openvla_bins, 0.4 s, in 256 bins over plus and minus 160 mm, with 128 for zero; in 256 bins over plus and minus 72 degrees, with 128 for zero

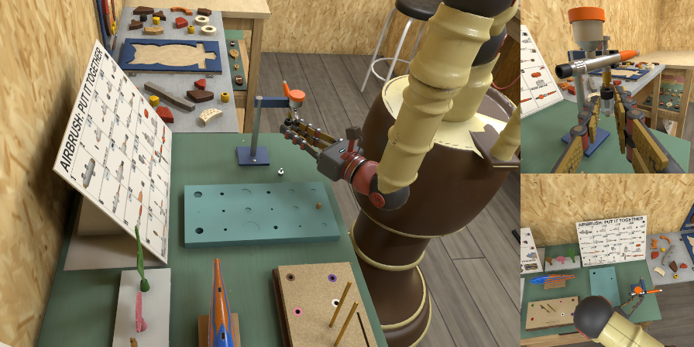R 75 -106 1006, -68 -51 53, 73 -40 55, 20. Base. Camera 713, 10 -73 -68

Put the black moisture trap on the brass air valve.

128 126 126 128 128 128 21 128 128 128
